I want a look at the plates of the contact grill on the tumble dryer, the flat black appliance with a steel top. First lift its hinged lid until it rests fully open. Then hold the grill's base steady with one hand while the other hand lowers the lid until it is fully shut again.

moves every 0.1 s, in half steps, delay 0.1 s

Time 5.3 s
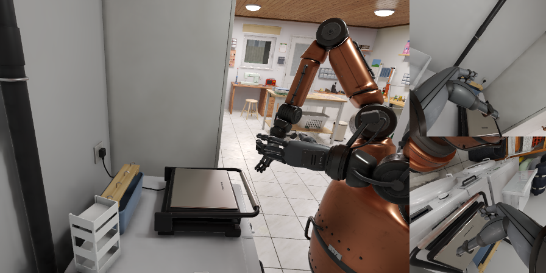C519 R568598470456583535482531406080t513490603i518589604m503590605r489590602e614477479 L551540378483505598598491517081t513510603i518411604m503411605r489410602e618473320

R494516492435566508500e462538526
R494510499438564509500e465540527
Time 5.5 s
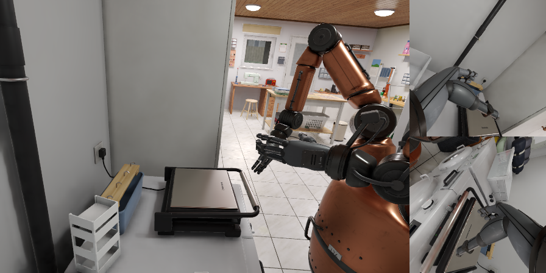C519 R568600468463590521453501412080t513490603i518589604m503590605r489590602e608483483 L551539378483505598598491517081t513510603i518411604m503411605r489410602e618473320

R496504508441560509500e468540524
R496498515445558511500e471540522
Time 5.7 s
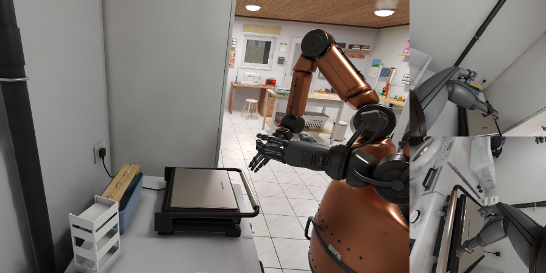C519 R567601468464592512438486423080t513490603i518589604m503590605r489590602e606485484 L551539378483505598598491517081t513510603i518411604m503411605r489410602e618473320

R498494521449554511500e473540521
R501492526452548511500e478538520
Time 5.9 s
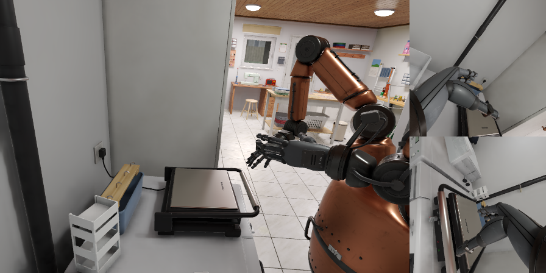C519 R567601470461592499422466447080t513490603i518589604m503590605r489590602e602491488 L551539378483505598598491517081t513510603i518411604m503411605r489410602e618473320

R503490529456544513500e479538519
R506488530460540513500e482536517
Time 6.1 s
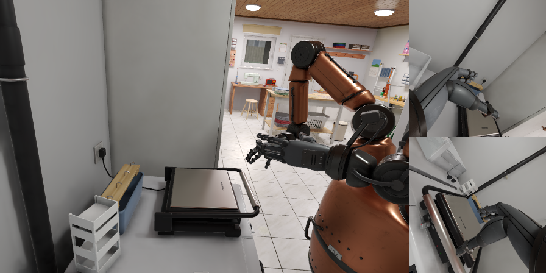C519 R567600473456589490417455468080t513490603i518589604m503590605r489590602e599495490 L551540378483505598598491517081t513510603i518411604m503411605r489410602e618473320

R508486529466534514500e484532516
R508486526470528513500e487530513
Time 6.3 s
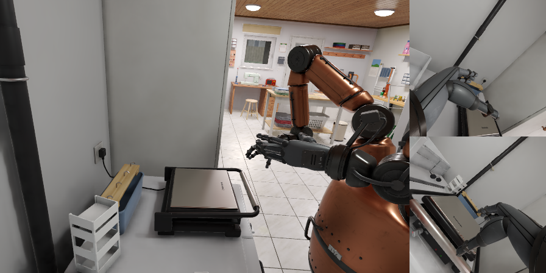C519 R568598475452587486415450481080t513490603i518589604m503590605r489590602e599497491 L551539378483505598598491517081t513510603i518411604m503411605r489410602e618473320

R510488525474524511500e491526511
R509488520480520509500e492520510
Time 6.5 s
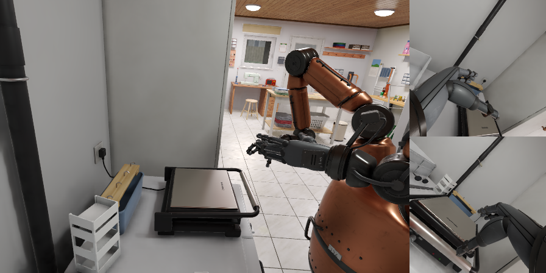C519 R568597478446582482417445495080t513490603i518589604m503590605r489590602e597500492 L551540378483505598598491517081t513510603i518411604m503411605r489410602e618473320

R507490517484516509500e493518507
R506492513487512506500e495514506
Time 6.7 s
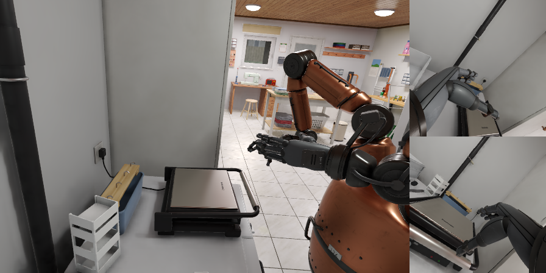C519 R569595480442579480419442505080t513490603i518589604m503590605r489590602e597502493 L551539378483505598598491517081t513510603i518411604m503411605r489410602e618473320

R506496508493506505500e498510504
R502498503497502502500
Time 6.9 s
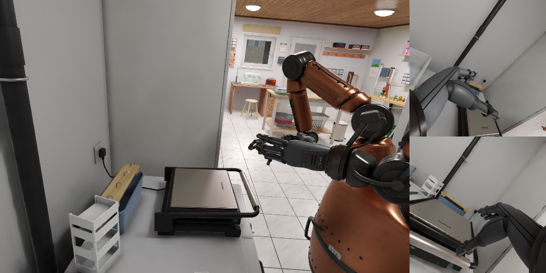C519 R570595481440577479420441511080t513490603i518589604m503590605r489590602e596504494 L551539378483505598598491517081t513510603i518411604m503411605r489410602e618473320

R501500502
R500498500
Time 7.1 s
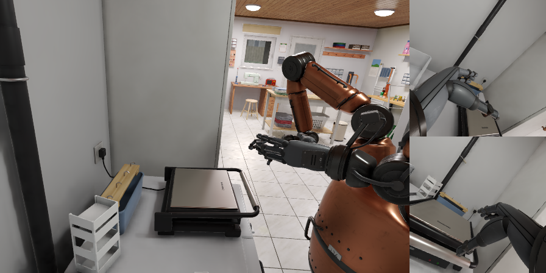C519 R570595482440577478420441512080t513490603i518589604m503590605r489590602e596504494 L551540378483505598598491517081t513510603i518411604m503411605r489410602e618473320

hold
hold
R499510498t500510501i500490501m500489500r500489500
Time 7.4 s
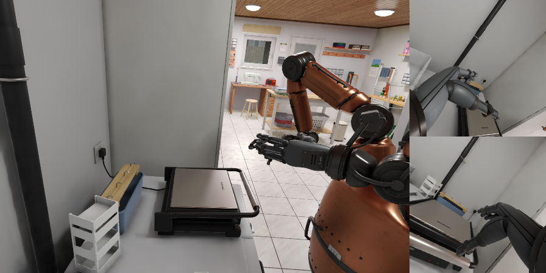C519 R570595482440577478420441512080t513490603i518589604m503590605r489590602e596504494 L551539378483505598598491517081t513510603i518411604m503411605r489410602e618473320

R498524497t500512501i500488501m500488500r500488500
R495540496t500513501i500487500m500488500r500489500
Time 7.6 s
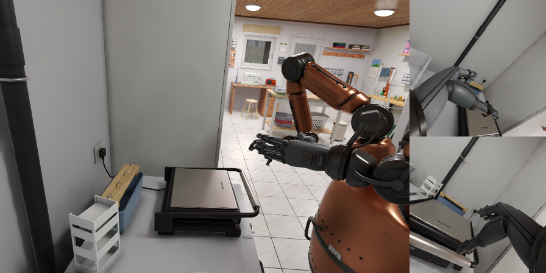C519 R570596481439577478420440512076t513495604i518583606m503584605r490584602e596505494 L551539378483504598598491517081t513510603i518411604m503411605r489410602e618473320

R491550494t500508500m500493500r500494500
R491558494i500498500m500498500r500494500
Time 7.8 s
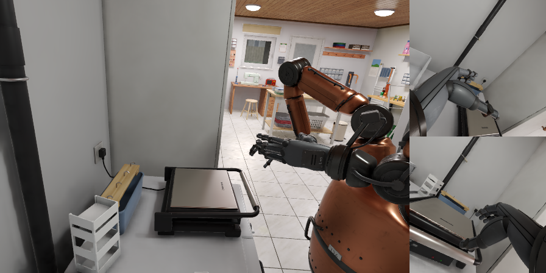C519 R569601481439577478421440512061t513502605i518575605m503577605r490578602e594510495 L551539378483505598598491517081t513510603i518411604m503411605r489410602e618473320

R493560493t500504500i500496500m500496500r500496500
R492562491i500497500m500499500r500496500e492564517
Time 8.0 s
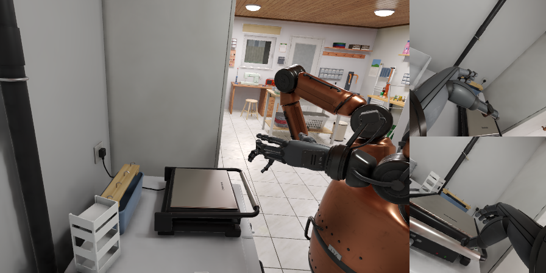C519 R568609480439577478421440512056t513505605i518574605m503575605r490573602e590520497 L551540378483505598598491517081t513510603i518411604m503411605r489410602e618473320

R490562492t500507500i500495500m500498500e501562519
R484560491t500501500i500499500
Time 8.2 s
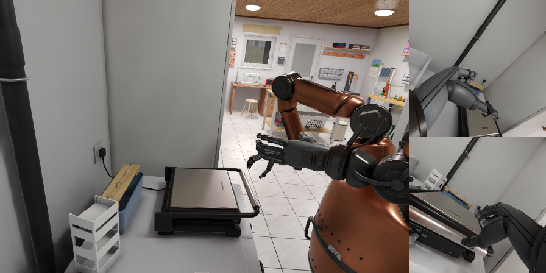C519 R567614479439577478421440512053t513507605i518571605m503574605r490572602e590524498 L551539378483505598598491517081t513510603i518411604m503411605r489410602e618473320

R478554489t500505500i500496500m500497500r500494500
R472548488i500495500m500495500r500495500
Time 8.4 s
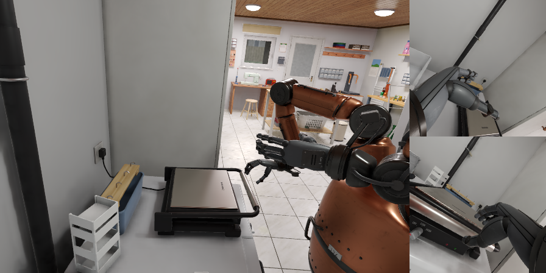C519 R565621478439576478421440512049t513509605i518570605m503573605r490571602e590530500 L551539378483505598598491517081t513510603i518411604m503411605r489410602e618473320

R470542489i500495500m500495500r500495500
R477530491t500504500i500495500m500495500r500495500
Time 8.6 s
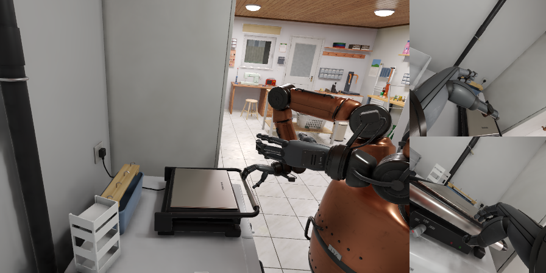C519 R562626477439577478421440512044t513512605i518566605m503570605r490567602e588535499 L551540378483505598598491517081t513510603i518411604m503411605r489410602e618473320

R484520494i500495500m500495500r500495500
R491510497t500504500i500495500m500495500r500495500
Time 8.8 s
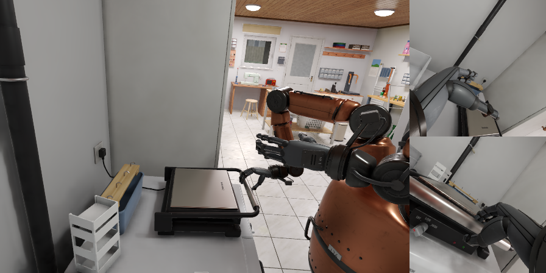C519 R559629476439577478421440512039t513514605i518564605m503567605r490564602e587538498 L551539378483505598598491517081t513510603i518411604m503411605r489410602e618473320

Rt500504500i500495500m500495500r500495500
Rt500504500i500495500m500495500r500495500
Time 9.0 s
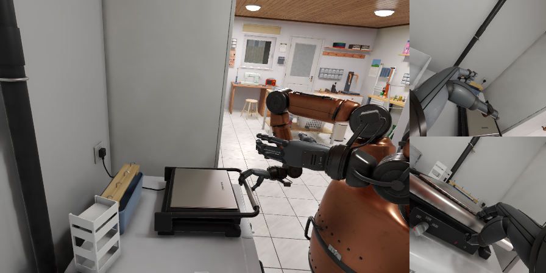C519 R558630476439577478421440512034t513516605i517560605m504564605r490561602e586539498 L551539378483505598598491517081t513510603i518411604m503411605r489410602e618473320

Rt500505500i500495500m500495500r500495500
Rt500505500i500495500m500495500r500495500
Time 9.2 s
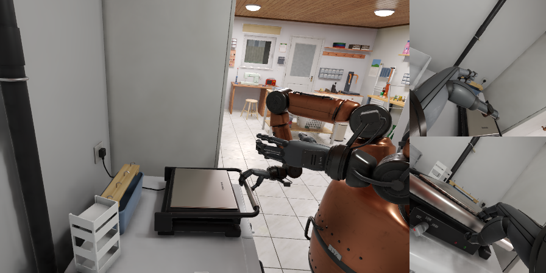C519 R558630476439577478420441512028t513518605i517557605m504561605r490558602e586539498 L551539378483505598598491517081t513510603i518411604m503411605r489410602e618473320

Rt500505500i500495500m500495500r500494500
Rt500505500i500495500m500495500r500494500
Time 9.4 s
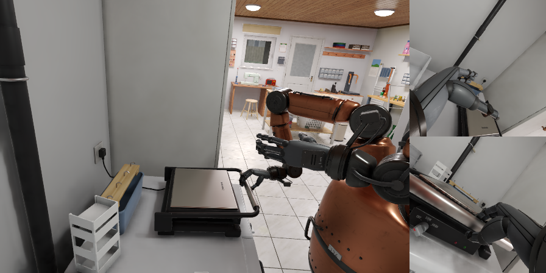C519 R558630476439577478420441512021t513522605i517554605m504557605r490554603e586539498 L551539378483505598598491517081t513510603i518411604m503411605r489410602e618473320

Rt500505500i500495500m500495500r500499500
Rt500506500i500499500m500495500
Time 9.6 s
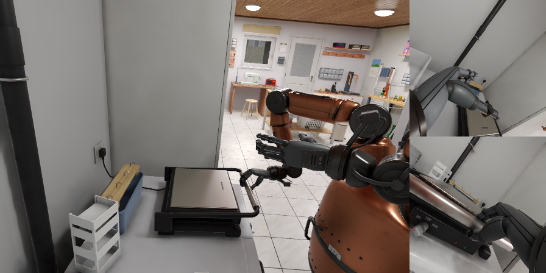C519 R558629476439577478421440512017t513524605i518552606m504555605r489553603e586539498 L551540378483505598598491517081t513510603i518411604m503411605r489410602e618473320

R503496501t500506500m500494500 L500500500t500496501i500505501m500505500r500505500
R503484501t500501500m500494500 L501504502498502504500
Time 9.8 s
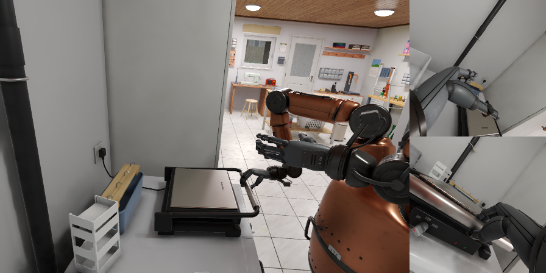C519 R558629476440577478420441512013t513526605i518552606m504551606r490554603e586539498 L550540378483505598598491517081t513509604i518412605m503412605r489411602e618473320

R497468499499500503500t500503499i500497499m500499499r500498499 L501510504495504511500i500506501m500505500r500505500
R494446499501500504500t501510497i500495499 L499518506492506517500t500494500i500505500m500505500r500505500
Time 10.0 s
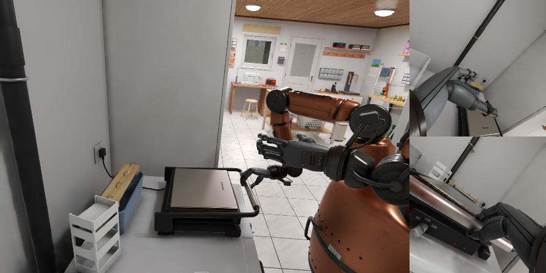C519 R558628476440577478420441512014t512524606i518552606m503550606r489554603e587538498 L550540378484505599598493516079t513507604i518416605m503415605r490414602e617473320

R493424500500500507500t502517495i500493498m500500498 L498524508490508521500t500494500i500505500m500505500r500505500
R484408499500500507500t502519494m500498499r500499500 L498530511488510525500t500495500i500504500m500505500r500505500
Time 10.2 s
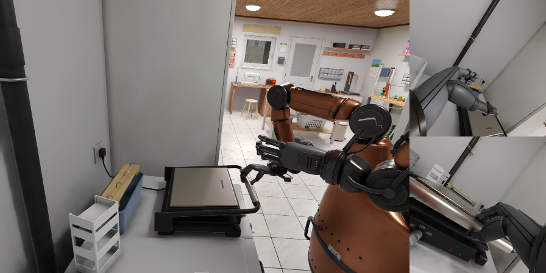C519 R557620476438575478422439512014t512524605i518550605m503551605r489553602e587530498 L550543379487508599599503513070t513502604i518420605m503419605r490418602e612476320

R476398500500502507500t502517495i500494498m500497499 L499534513488510528500t500495500i500504500m500505500r500505500
R466394499500502507500t502515496i499493498 L499534513486510529500t500495500i500504500m500505500r500505500
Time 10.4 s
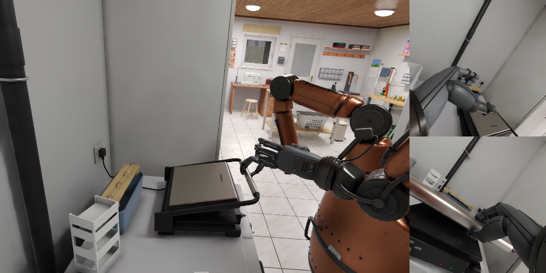C519 R555612476437574478423437512012t512526605i518551605m503551605r489554603e588525497 L550546380489511599599511509067t513501604i518422606m503421605r490420602e609478319

R458394499498500508500r500497499e519400465 L496536512486512529500t500495500i500504500m500505500r500505500
R452396497500500510500e526406463 L497536514486512529500t500495500i500504500m500505500r500505500
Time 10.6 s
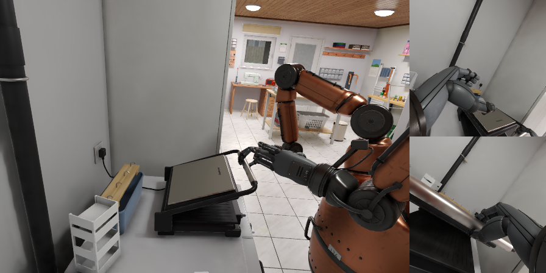C519 R550598475434572478425435512010t512527605i517550606m503550605r489553603e591509492 L550551382493516598597525503059t513497604i518425605m503425605r490424602e600484318

R444400497501500509500 L499536516486512529500t500495500i500504500m500505500r500505500
R440404497500500507500 L499536516488510528500t500495500i500504500m500505500r500505500
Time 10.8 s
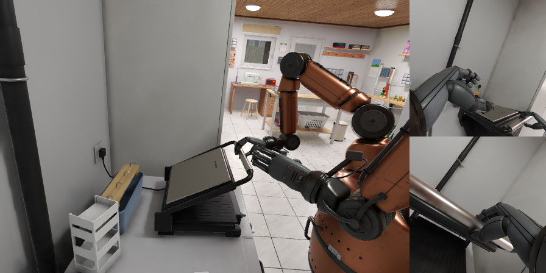C519 R544588475432570478427433512008t512528604i517550605m503549605r489552602e594499489 L549555384495520598594535497054t513494604i518428605m503428605r490427602e596488318

R433406498498500508500 L500538517488510528500t500495500i500504500m500505500r500505500
R427414497500500510500 L499540516486512529500t500496500i500504500m500505500r500505500
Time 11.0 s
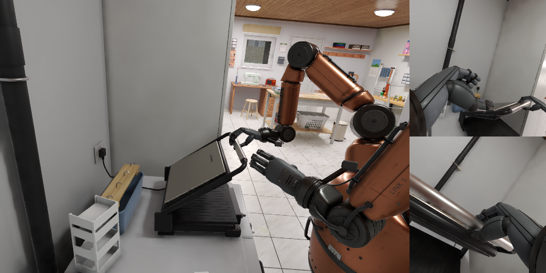C519 R538581475431569478428432512008t512529604i517550605m503549605r489552602e596495487 L549558385496523597590542494050t513492604i518429605m504430605r490430602e593490318

R423418497500500510500 L499540516486512529500t500496500i500505500m500505500r500505500
R418424498500502507500 L500542517486510529500t500496500i500505500m500505500r500505500
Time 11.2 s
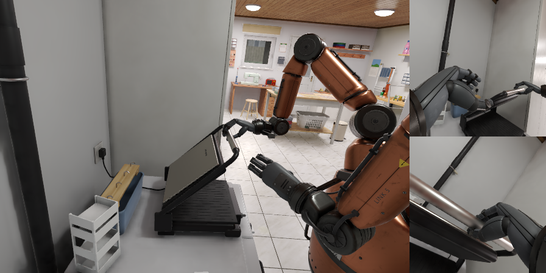C519 R530572474429566478430429512007t512529604i517549605m503549605r489551602e599489483 L549563387498528596585552487044t513489604i517432605m504433605r490433602e589494319

R413430497500502507500 L498544518486510529500t500496500i500505500m500505500r500505500
R408438497500500510500 L498544518486512529500t500496500i500505500m500505500r500505500
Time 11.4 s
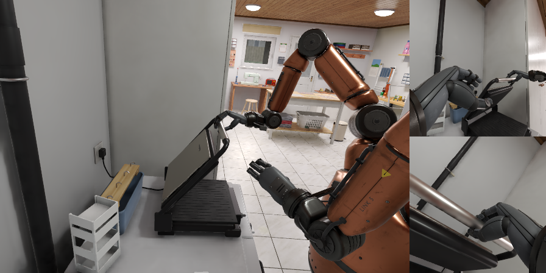C519 R521565474427565478432428513008t512528605i517549605m503549605r489551602e601485480 L549568389498533594578560481039t513487604i517435606m504436605r490436602e585499320

R405442495500500510500 L499546520486512529500t500496500i500505500m500505500r500505500
R402450495501500509500 L500548522488512528500t500496500i500506500m500505500r500505500
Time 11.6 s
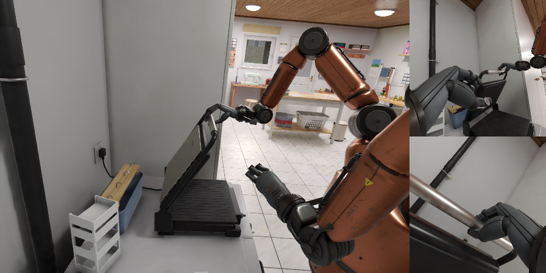C519 R510559473425562477434426513007t513528605i517549605m503548605r489551602e600485478 L548573391499537593570567474034t513485604i517438606m504439605r490439602e582503321

R399458494500500507500 L499550523488512528500t500496500i500506500m500505500r500505500
R395466495498502508500 L498554521486510529500t500496500i500506500m500505500r500505500
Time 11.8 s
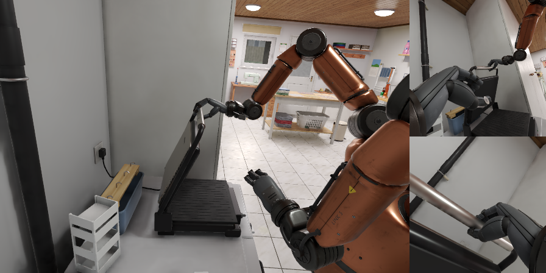C519 R496553472423560477437424512007t512528605i517549605m503548605r489551602e595487476 L548580394499542591559574466027t513482604i517443606m504443605r490443602e577510323

R395474495500502510500 L497558524486510529500t500496500i500506500m500505500r500505500
R392480494501500509500 L498562526486512529500t500495500i500506500m500505500r500505500
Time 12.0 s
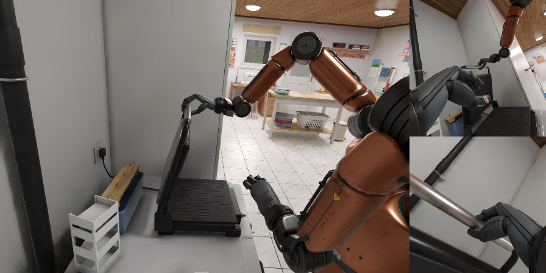C519 R488551472422558477439422513007t512529604i517548605m503548604r489551602e592489475 L548585395497546589552577462022t513480605i517445606m504445605r490445602e576512324

R392488494501500509500 L496566527486512529500t500495500i500506500m500505500r500505500e472550534
R395496495500500510500 L496574529486510529500t500495500i500506500m500505500r500505500
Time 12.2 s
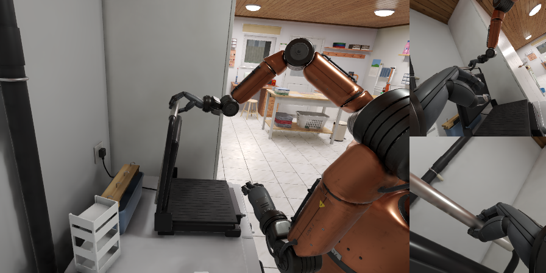C519 R476550471420556477441421513006t512529604i517548605m503548604r489551602e586494474 L547592398496550587541580456016t513478605i517449606m504448605r490448602e573518327

R403502496m500499499r500499500 L497580531488510528500t500495500i500506500m500505500r500505500
R417504496500502507500i500496498 L499586534487510526500t500495500i500507500m500505500r500505500
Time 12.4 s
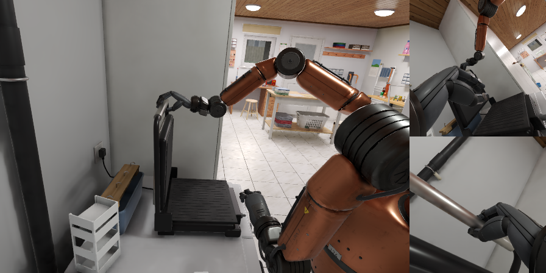C519 R465551470419553477443419513005t512530604i517547605m503548604r489551602e580502472 L547601402494554584531581450010t513475605i517452606m504451605r490451602e570524331

R434504496t502509497 L498590536488508525500t500495500m500505500r500505500
R454504497501500504500 L498590536490508521500t499495500m500505500r500504500
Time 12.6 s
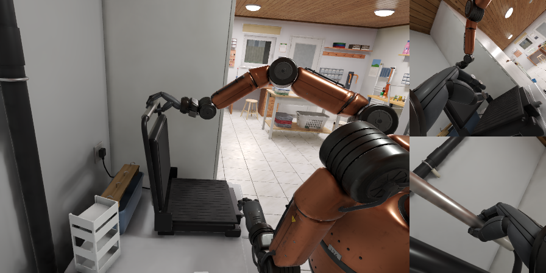C519 R456552470418552477444418514004t512531604i517547604m503547604r489550602e575511470 L546610405492557582521581446004t513472605i518456606m504454606r490454602e567531334

R470504499501500504500t501506498i500497499 L499590534492506517500t499495500r500503500
R486500500t500501500i500499500 L499584530494504512500t500495500
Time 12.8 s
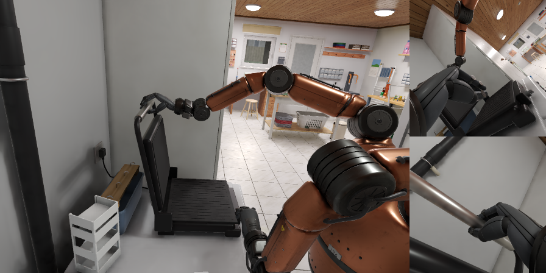C519 R452553470417551477445417513003t513531604i517547604m503547604r489550602e571517469 L546620409490559580513581443000t513469605i517458605m504457606r490457602e566540338

Rt500498500i500502500m500501500r500502500 L499574527
Rt500496500i500505501m500504500r500504500 L498554518t501494498i500504499m500501499
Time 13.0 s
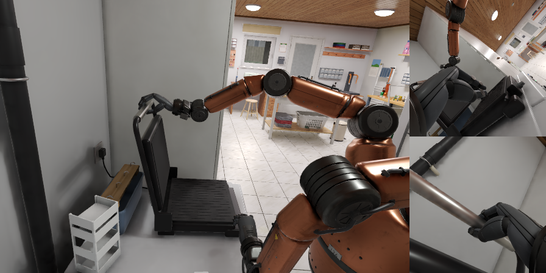C519 R450553470417550477446417513004t512529604i517545604m503547604r489550602e570520468 L546629412489560579509580441000t512467605i518458606m504458606r490458602e566549342

Rt500496500i500507501m500506501r500506500 L501538512t501490496i500506498m500502498
Rt500482500i500519501m500518501r500513500 L501518504t501493498i500505499m500502499
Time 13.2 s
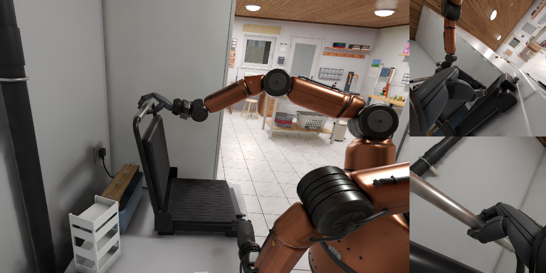C519 R450552470416550477447417513010t512526604i517549604m503550603r489553602e570520468 L545635414489560579509580441000t513466605i518458606m504459605r490458602e566555344

Rt501479500i500518501m500517502r500512501 L501504502498500501500t500496499i499503499m500501500
Rt500485500i500514501m500514501r500512500 Lt501497499
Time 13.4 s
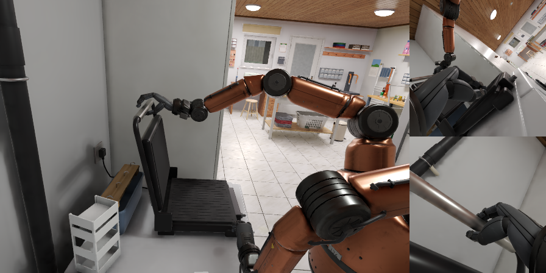C519 R450552470416550477446417513029t512518604i517559605m503559605r489560602e570520468 L546636415489560579509580441000t512465604i518459605m504459605r490458602e567558345

Rt500495500i500506500 Lt501497499
Rt500501500r500504500
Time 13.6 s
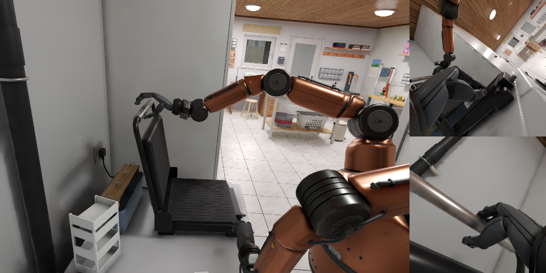C519 R450553470417550477446417513047t513508604i517568606m503568605r489567602e570520468 L546636415489560579509580440000t512466605i517458605m504459605r490458602e566558345

Rr500502500 Lt501496498
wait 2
R506496498 L501504504i500502499
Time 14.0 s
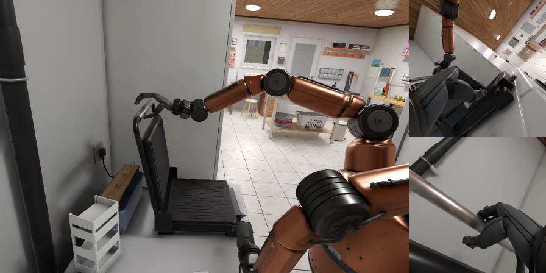C519 R450553470417550477446417513047t513509604i517569605m503569605r489570602e570520468 L546636415489560579509580440000t512466604i517458605m504459605r490458602e566558345

R512496499 L501508509
R513494501500502500500 L503512512
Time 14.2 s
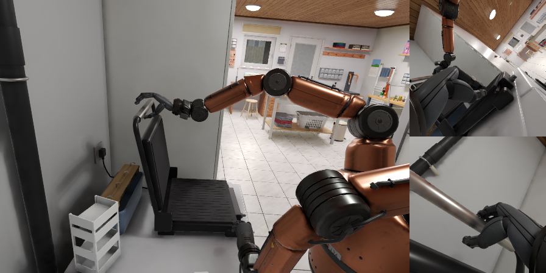C519 R451552470417550477446417513047t513510604i517569605m503569605r489570602e571518468 L546637415489560579509580440000t512466604i517459605m504459605r490458602e567559346

R513494501t500506500i500495500m500495500r500495500 L503514515
R509496499 L504516519t501495499
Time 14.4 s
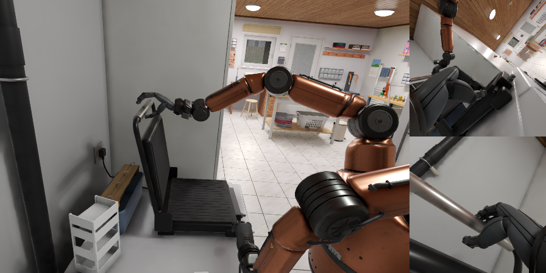C519 R452552470416550478446417514047t513510604i517569605m503569605r489570602e571517469 L546638416489560579509580440000t512467604i517460605m504459605r490458602e567559346

Ri500495500m500495500r500495500 L505518521
Rt500504500i500495500m500495500r500495500 L504520519t501495499
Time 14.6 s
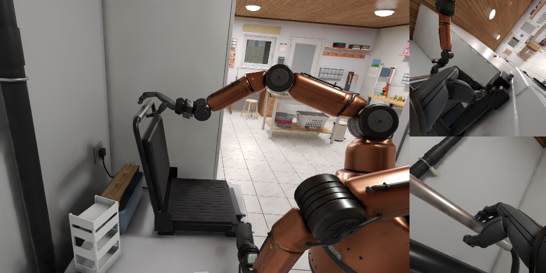C519 R453552470416550478446417514039t513513604i517565605m503566605r489566602e572516469 L546640418489560579509580440000t512467604i517460605m504459605r490458602e567561347

Rt500504500i500495500m500495500r500495500 L502520518500502500500
Ri500495500m500495500r500495500 L501518516t501496498i501500500
